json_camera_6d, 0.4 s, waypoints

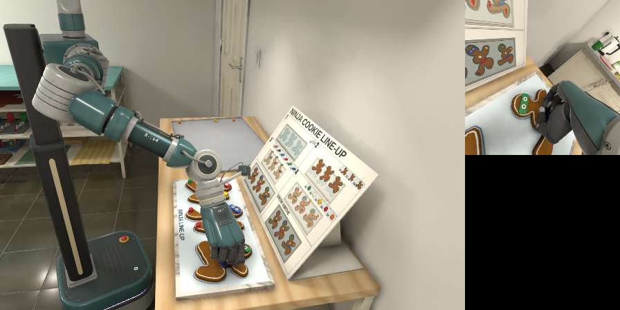R -10 239 695, -5 88 47, 51 43 -75, 3, tips 16 33 106, 18 58 108, 6 45 64, -10 42 57, -22 41 52. Base. Camera 554, 5 -88 -46
{"arm": {"position": [-0.010, 0.239, 0.695], "rotation": [0.858, -0.197, 0.473, 0.510, 0.426, -0.747], "gripper": 0.003, "thumb": [0.016, 0.033, 0.106], "index": [0.018, 0.058, 0.108], "middle": [0.006, 0.045, 0.064], "ring": [-0.010, 0.042, 0.057], "little": [-0.022, 0.041, 0.052]}, "base": [0.000, 0.000, 0.000]}

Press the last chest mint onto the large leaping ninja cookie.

{"arm": {"position": [-0.009, 0.232, 0.692], "rotation": [0.858, -0.197, 0.475, 0.511, 0.426, -0.746], "gripper": 0.007, "thumb": [0.016, 0.031, 0.106], "index": [0.018, 0.061, 0.108], "middle": [0.006, 0.045, 0.065], "ring": [-0.011, 0.042, 0.058], "little": [-0.021, 0.041, 0.052]}, "base": [0.000, 0.000, 0.000]}
